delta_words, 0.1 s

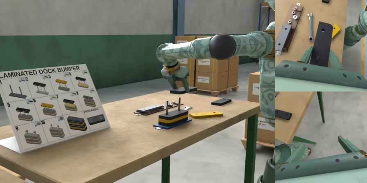R 824 256 2137, -57 82 7, 14 0 99, 110. L 198 254 1504, 36 82 45, 77 1 -63, 54. Base. Camera 403, 0 17 98, 100 0 0

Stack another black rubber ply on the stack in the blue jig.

R right 0 L left 31 down 1 near 43 tipnear 1 close 7 B500500500
